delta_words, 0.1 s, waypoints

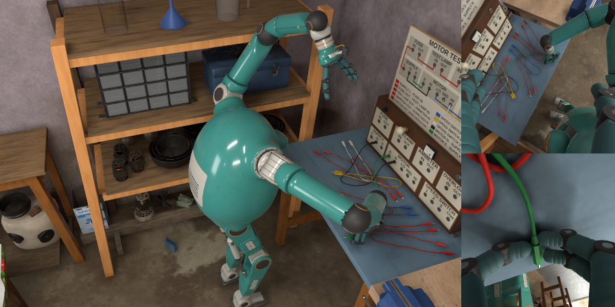R 501 1349 1007, -21 98 -4, -7 -6 -100, 10, tips 0 -16 129, 12 8 130, -12 13 131. L 381 738 1203, 42 85 -32, -73 11 -67, 126, tips 0 75 145, 12 -74 147, -12 -74 147. Base. Camera 1350, 0 66 75, 100 0 0

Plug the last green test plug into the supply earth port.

R down 1 away 1 tipaway 0 close 10t500518490i500489493m500487492 L right 1 away 1 B500500500
